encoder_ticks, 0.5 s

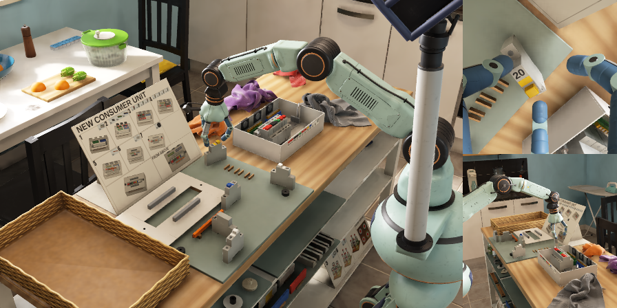R joints -8 50 59 -6 58 91, 671 75 103, 13 -5 -99, 16 -98 7, 60, tips 0 -38 147, 33 19 146, -32 19 147. Torso joints 301. Base. Camera -331 1342 1074, 49 -68 -54, -81 -59 0
1960,2619,2723,1984,2703,3079,60,0,-38,147,33,19,146,-32,19,147,301,0,0,2048

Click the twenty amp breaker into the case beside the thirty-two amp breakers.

1961,2640,2732,1982,2673,3081,30,0,-30,146,22,13,146,-26,14,146,301,0,0,2048
